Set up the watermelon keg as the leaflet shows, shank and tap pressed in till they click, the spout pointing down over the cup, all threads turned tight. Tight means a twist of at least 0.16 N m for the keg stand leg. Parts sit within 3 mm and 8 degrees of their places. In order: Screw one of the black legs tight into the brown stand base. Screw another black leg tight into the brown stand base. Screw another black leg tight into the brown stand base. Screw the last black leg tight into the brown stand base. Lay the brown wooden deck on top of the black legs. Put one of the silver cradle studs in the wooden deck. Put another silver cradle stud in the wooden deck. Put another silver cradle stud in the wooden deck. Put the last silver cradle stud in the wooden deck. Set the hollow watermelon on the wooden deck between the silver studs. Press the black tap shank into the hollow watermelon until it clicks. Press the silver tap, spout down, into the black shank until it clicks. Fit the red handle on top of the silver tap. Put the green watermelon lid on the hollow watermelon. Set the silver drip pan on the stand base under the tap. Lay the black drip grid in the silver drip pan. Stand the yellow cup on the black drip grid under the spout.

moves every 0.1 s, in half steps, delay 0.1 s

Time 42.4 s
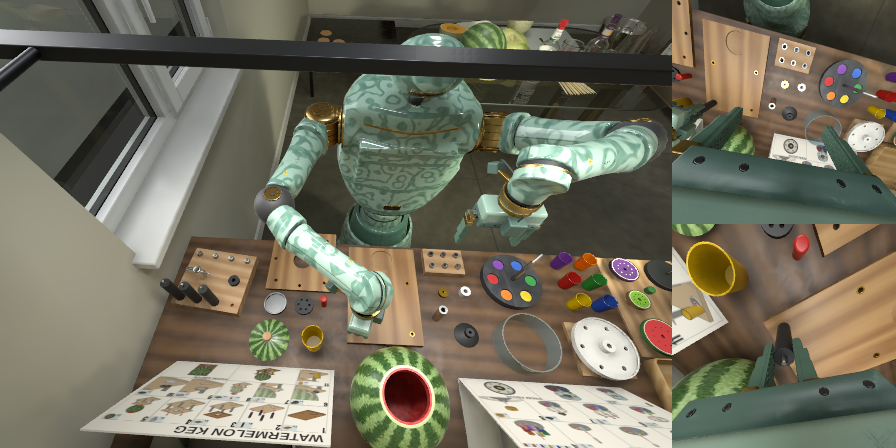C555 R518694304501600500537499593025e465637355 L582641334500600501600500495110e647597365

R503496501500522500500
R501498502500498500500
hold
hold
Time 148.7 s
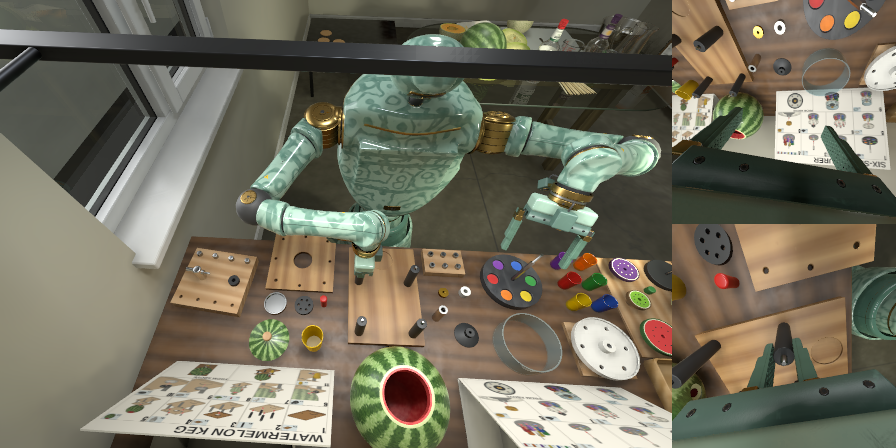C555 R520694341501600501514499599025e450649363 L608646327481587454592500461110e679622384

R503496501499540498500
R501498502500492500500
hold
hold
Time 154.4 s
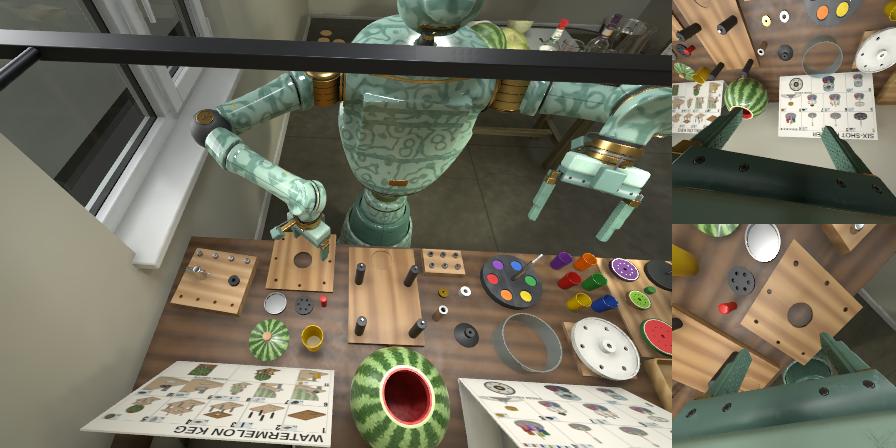C555 R481685355499600500423499564096e425617398 L608617327480587454592500461110e676597387

R429558528500444500500
R433558527500446500500
R437552525500450500500
R451538518500462500500
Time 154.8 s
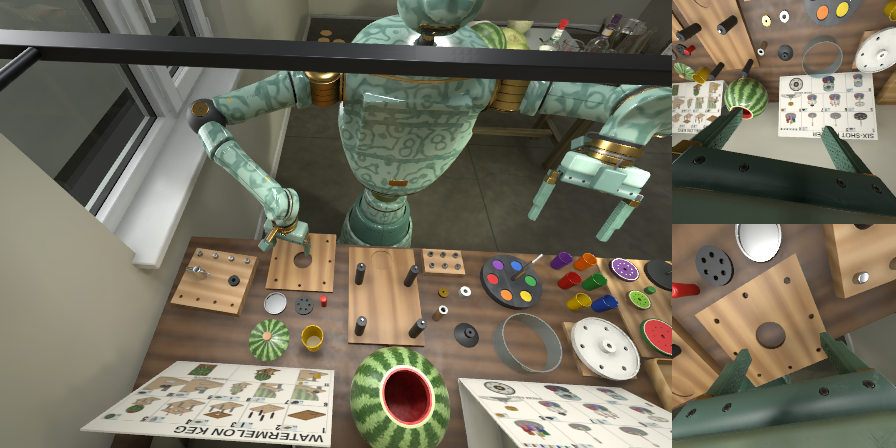C555 R464701361500600500402500521096e418618413 L608617327480587454592500461110e676597387

R470524512500474500500
R485512505
hold
R500498500498500501500
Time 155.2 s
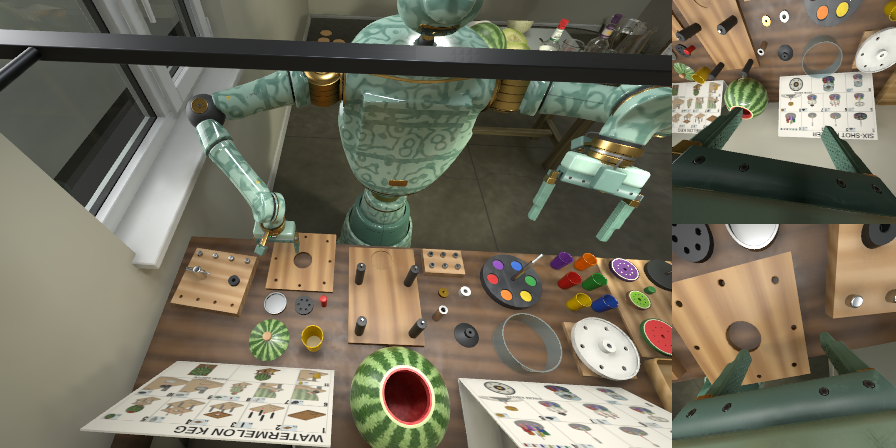C555 R458705363500600500400500505096e417619415 L608617327480587454592500461110e676597387

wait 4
R500500500
hold
R500500500
hold
hold
R502514495501500497500
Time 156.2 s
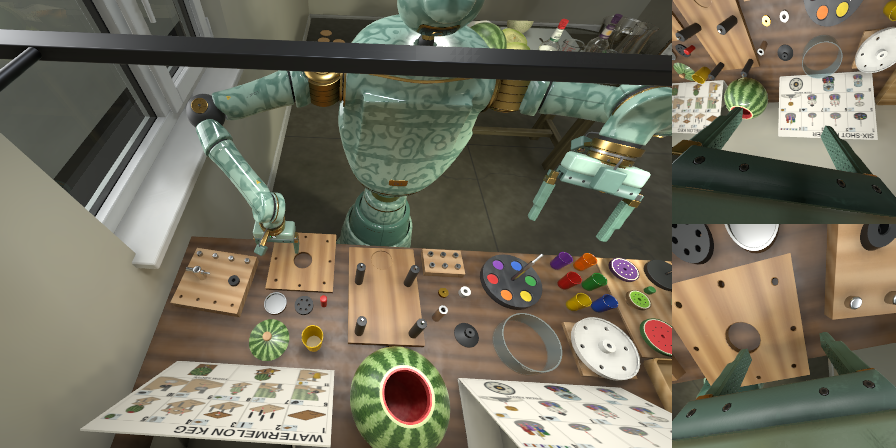C555 R458705363499600499400499505096e417619415 L608617327480587454592500461110e676597387

R504530489501502497500
R505542491
R504548494
R501542497e509512482
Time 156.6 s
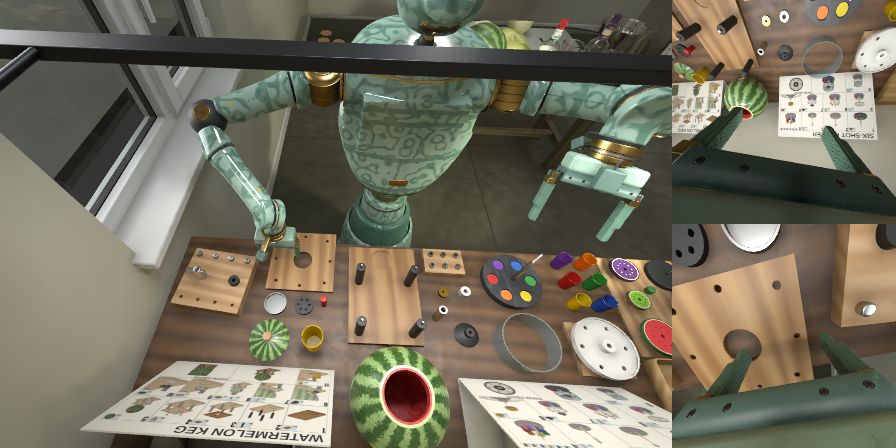C555 R459713361501600500400501506096e420623411 L608617327481587454592500461110e676597387

R500530500
R500514500
hold
hold
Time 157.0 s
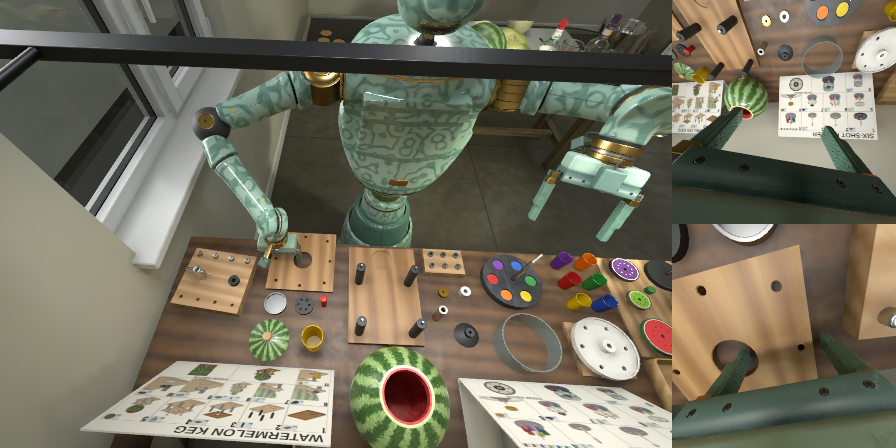C555 R459719361501600500400501506096e421624409 L608617327480587454592500461110e676596387

R500498500500500500464
hold
hold
hold
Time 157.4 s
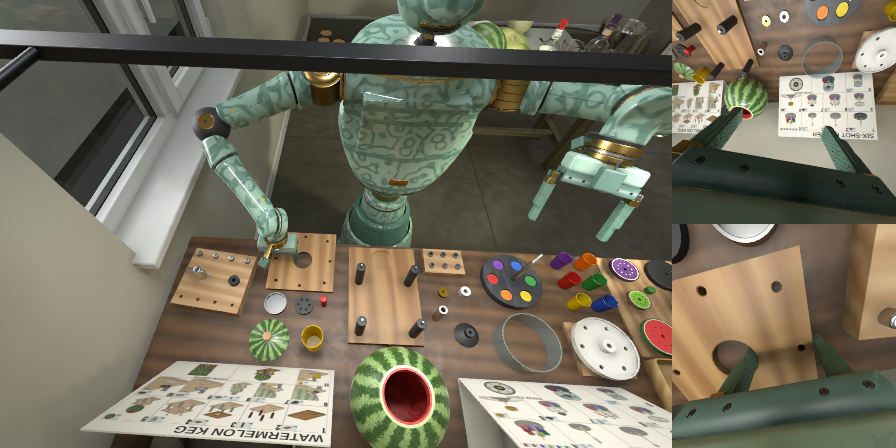C555 R459719361501600500400501506074e421624409 L608617327480587454592500461110e676596387

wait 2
R500484500
R500466500
R504446500
R509430500
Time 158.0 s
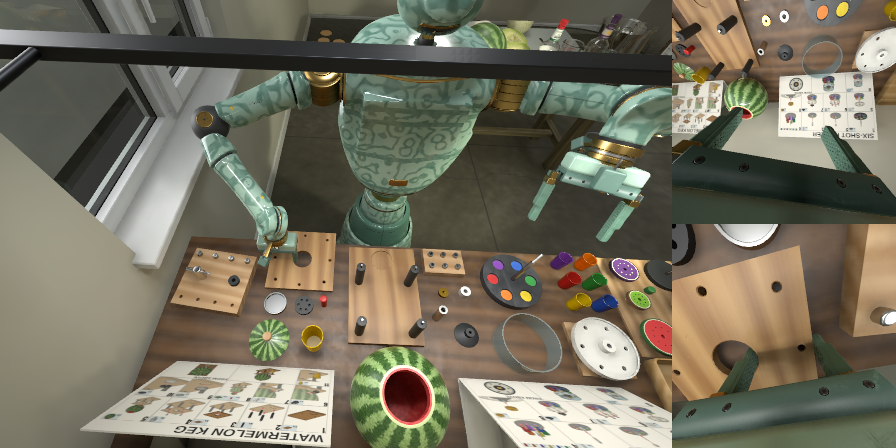C555 R459714361500600500400500505074e419621411 L608617327481587454592500461110e676596387

R515412495
R523402492
R530400488
R535404481
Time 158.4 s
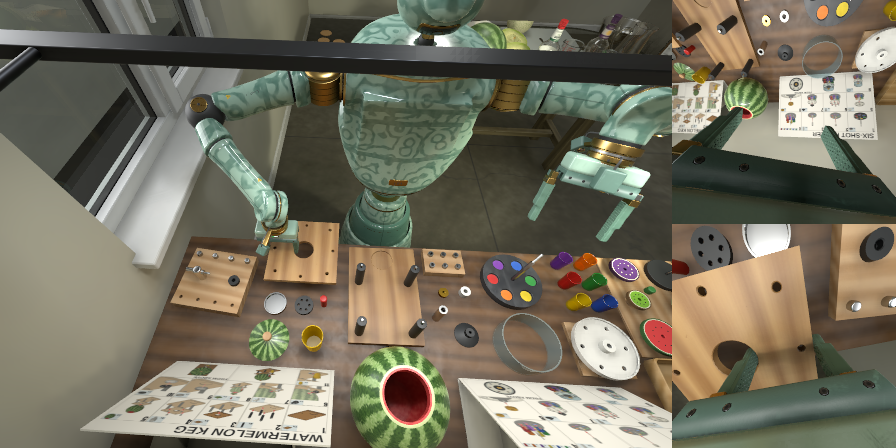C555 R462694359500600500400500505074e418615412 L608617327481587454592500461110e676596387

R547414469
R560428459e523476441
R572448451e535480424
R581468447e545486417
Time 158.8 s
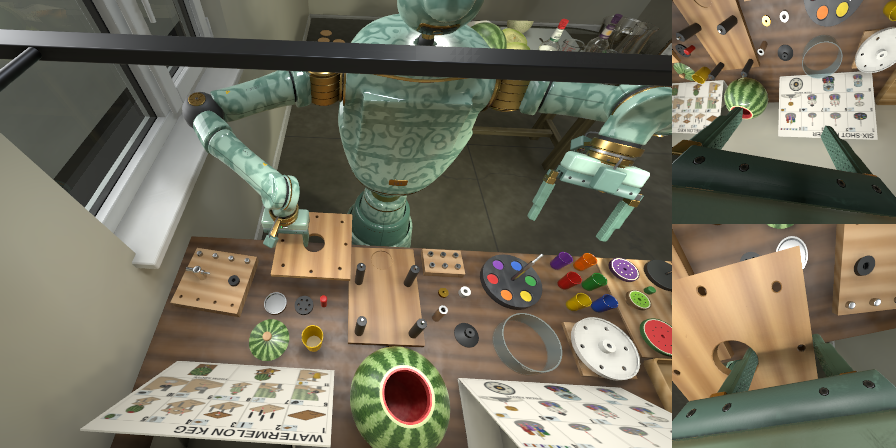C555 R472679354500600500400500506074e421611405 L608617327481587454592500461110e676596387

R587482444499498498500
R588490444
R589498445
R589502445497498499500
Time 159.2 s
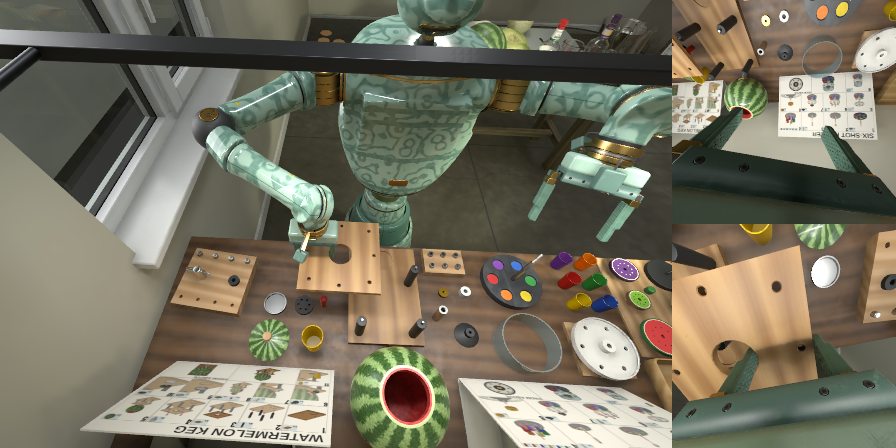C555 R493674340500600501400500505074e438610381 L608617327481587454592500461110e676596387

R588508444
R585512445498498496500
R575514452498498496500
R563514460
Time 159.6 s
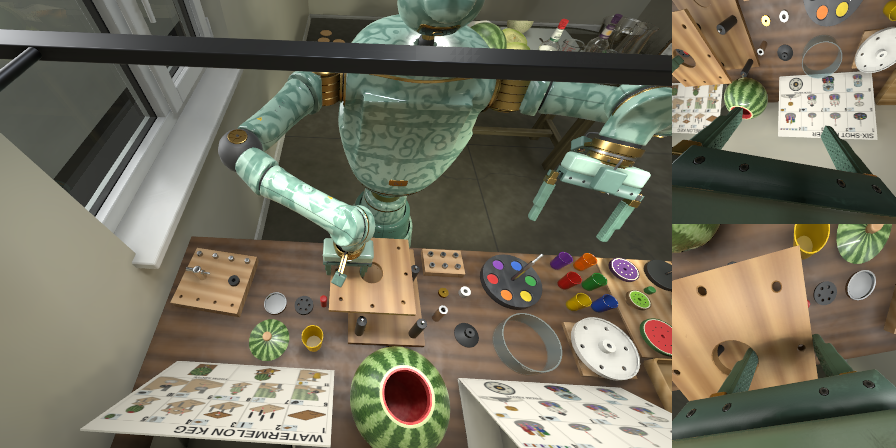C555 R512677328500600501400500504074e455612369 L608617327481587454592500461110e676596387

R544510471
R527506481
R512502492
R504498498
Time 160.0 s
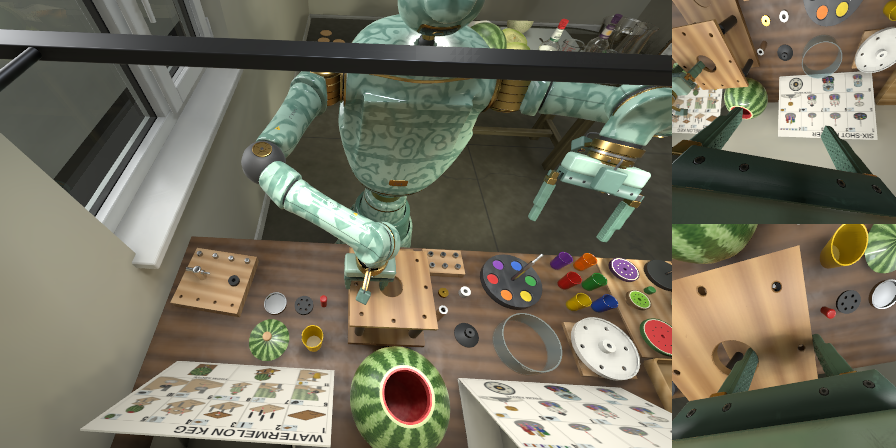C555 R521679323501600501400500504074e463614365 L608617327481587454592500461110e676596387

hold
hold
R501512502
R500526504
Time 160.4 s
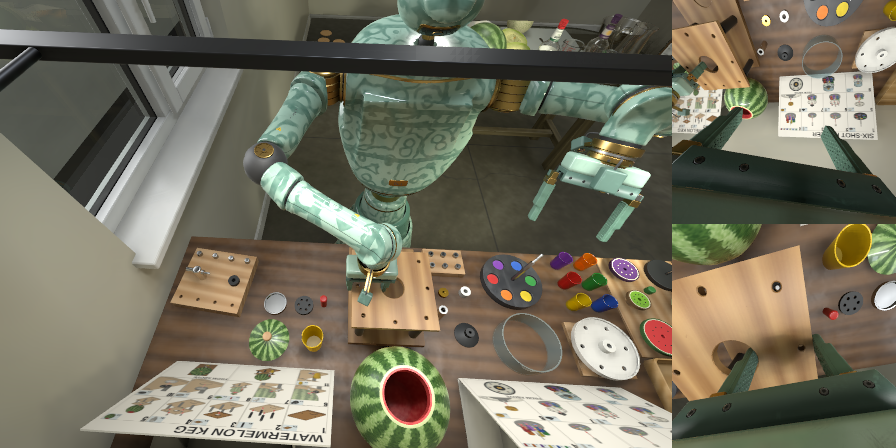C555 R521680322501600500400501504074e463615365 L608617327480587454592500461110e676596387

R499526503
R501518502
R501514502
R501512502
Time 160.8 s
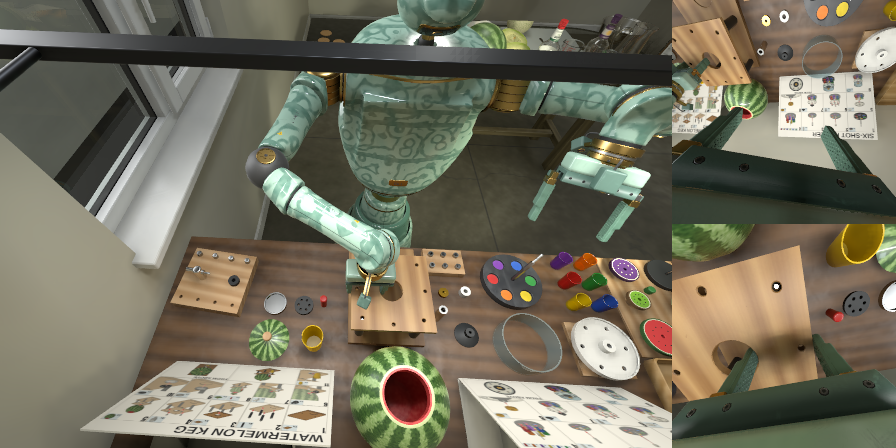C555 R521686323501600500400501504074e463618365 L608617327480587454592500461110e676596387

R499510503
R499506503
R501502502
hold
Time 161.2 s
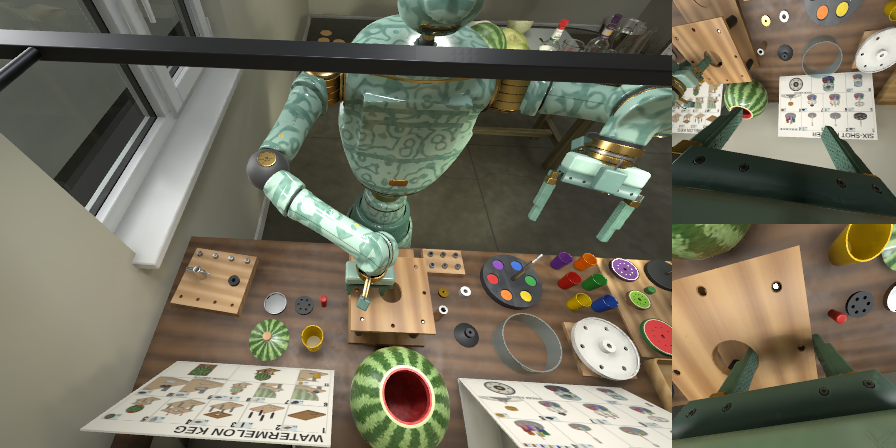C555 R521688323501600501400501504074e463619365 L608617327480587454592500461110e676596387

hold
R498500501499500503516
hold
hold
R501500502
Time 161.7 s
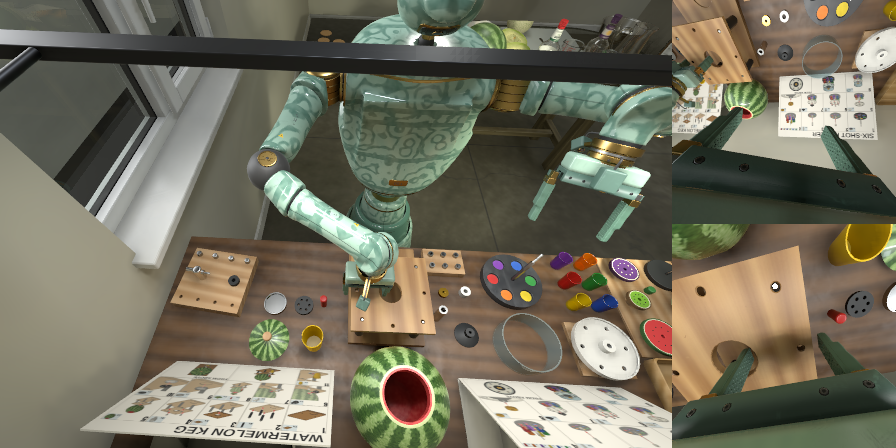C555 R521688323501600501400501504090e464619365 L608617327480587454592500461110e676596387

R501496502
R501478502
R495460503500504500460
R466460513500522500460
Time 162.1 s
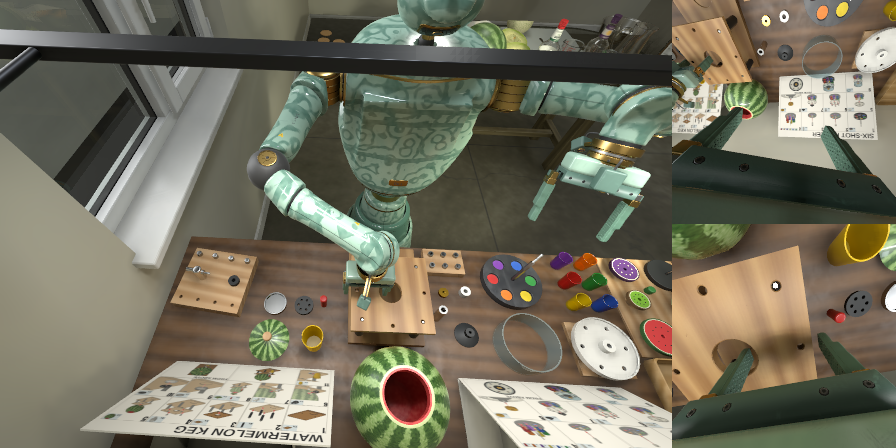C555 R521685323500600500400500504089e463616365 L608617327480587454592500461110e676596387

R435468526500546500460
R412482534499562498500
R403496538500568500500
R401508539502570499500
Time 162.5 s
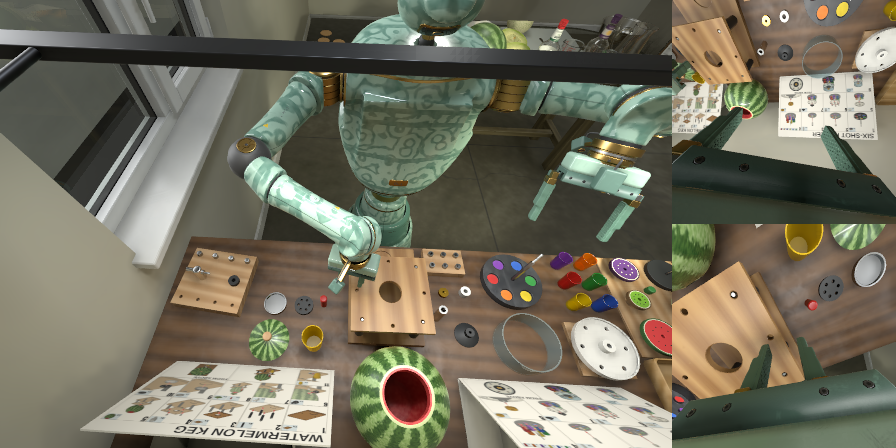C555 R506679328501600500408501540036e446615374 L608617327480587454592500461110e676597387

R403516538502572499500
R403526538502572499500
R405532537500570500500
R407536537500570500500
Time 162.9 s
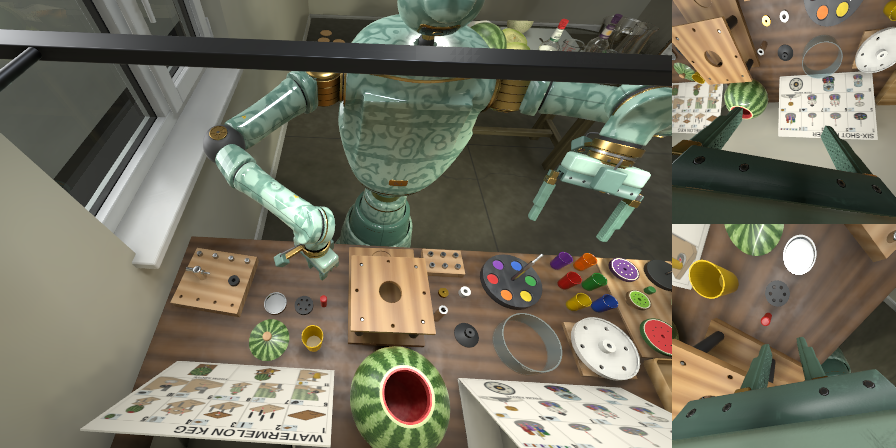C555 R487683335502600500438501578036e434618386 L608617327480587454592500461110e676597387

R409536536500570500500
R407534537500570500500
R406532535500570500500
R404530536500570500500
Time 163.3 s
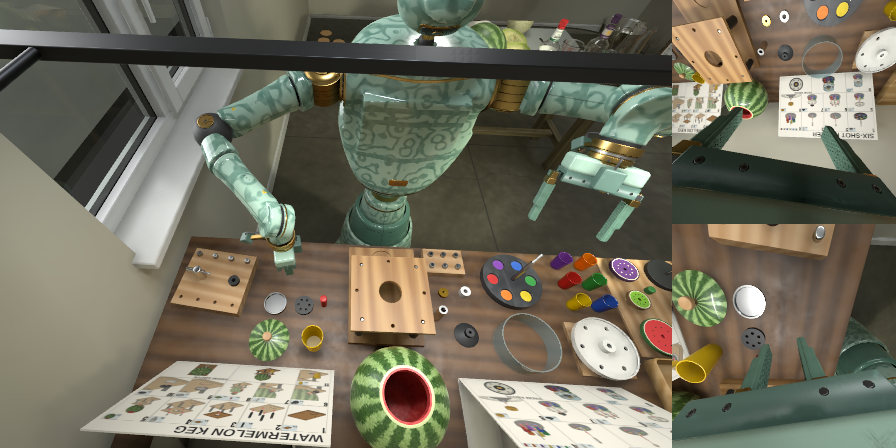C555 R463692344502600499494501600036e422622406 L608617327480587454592500461110e676596387

R405526537502570499500
R407522537500568500500
R412520534500564500500
R433516527500548500500
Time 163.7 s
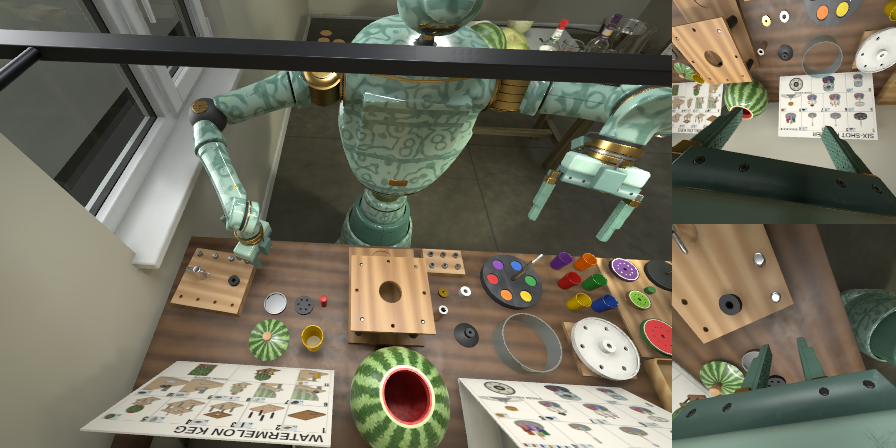C555 R442698352502600499546500589036e417620419 L608617327480587454592500461110e676596387

R457508516500532500500
R479504507500516500500
R493500503
hold
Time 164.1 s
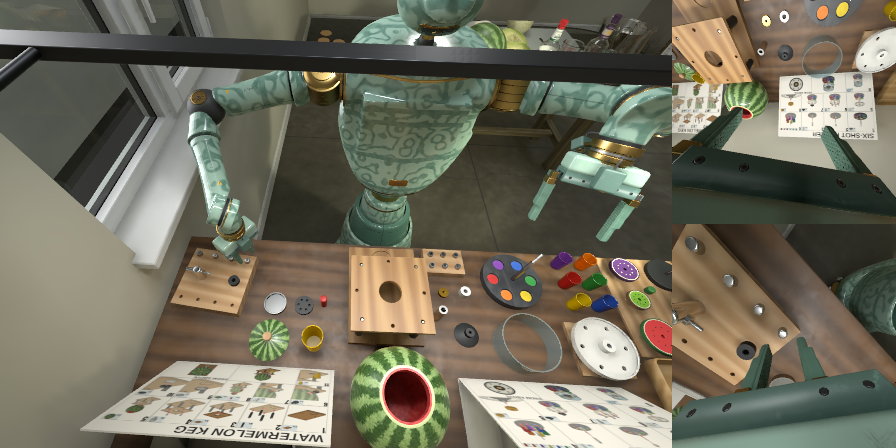C555 R434700355502600498564500577036e416619422 L608617327480587454592500461110e676596387

hold
R498512501501500502500
R496524502
R497534503
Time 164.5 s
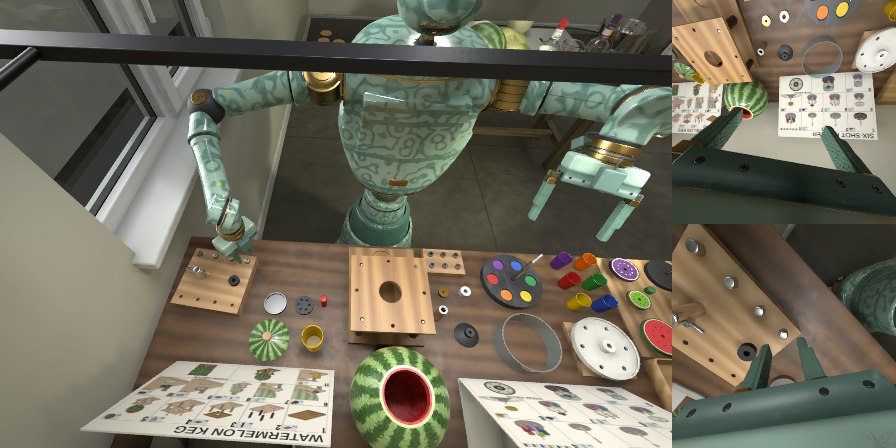C555 R433701355501600499564500577036e416620421 L608617327480587454592500461110e676596387

R497538503
R498534501
R500524500
hold
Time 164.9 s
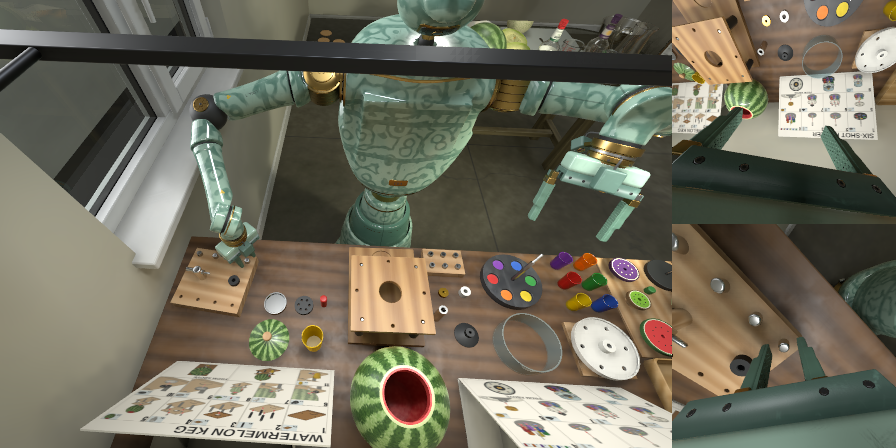C555 R433708355501600499564500577036e417623420 L608617327480587454592500461110e676596387

R500502500
hold
R500500500501500502473
hold
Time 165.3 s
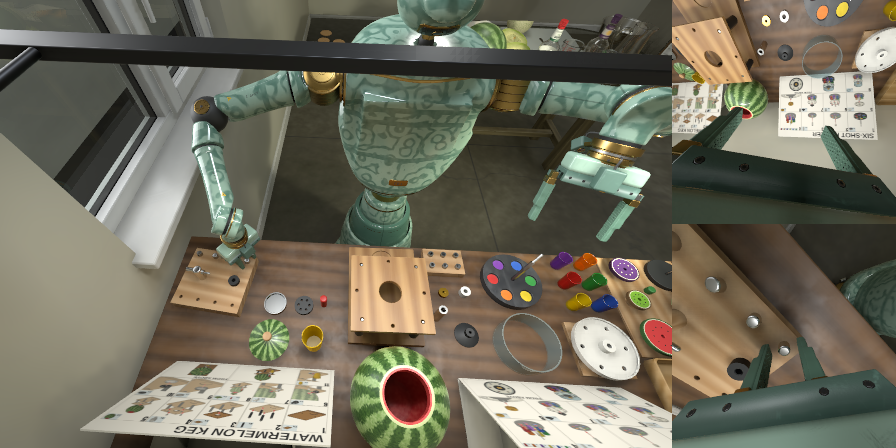C555 R433710355501600499564500577035e417623420 L608617327480587454592500461110e676596387

hold
hold
hold
R500498500500500500494
R500498500500500500504
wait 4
R501478502
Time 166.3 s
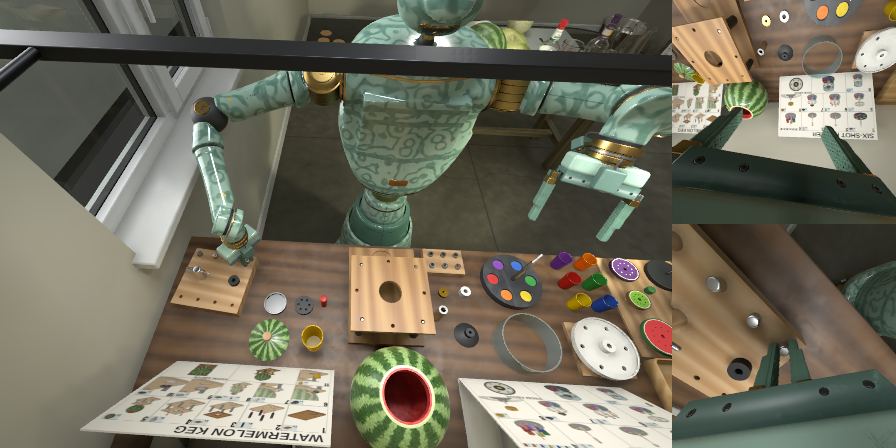C555 R433710355500600500564500577014e417623419 L608617327480587454592500461110e676596387

R505456497
R532446483
R560446468500498500500e506492471
R578452459
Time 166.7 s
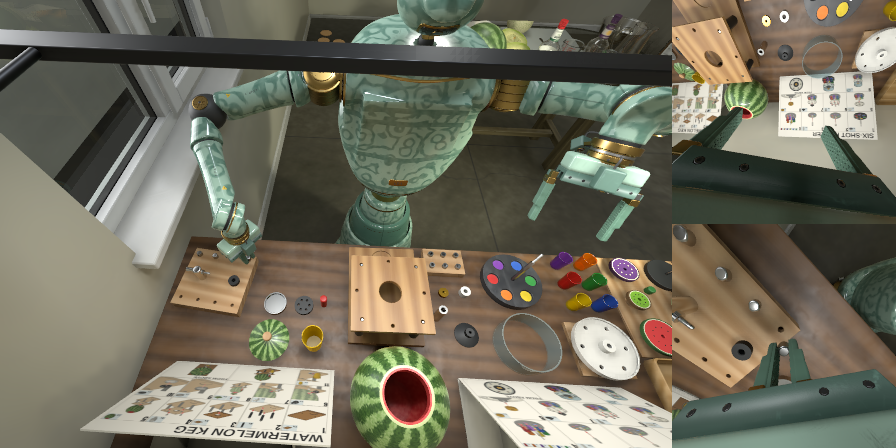C555 R440699351500600499563501578014e417621417 L608617327481587454592500461110e676596387

R586456453500496500500
R590458452
R590458452500496500500
R590458452
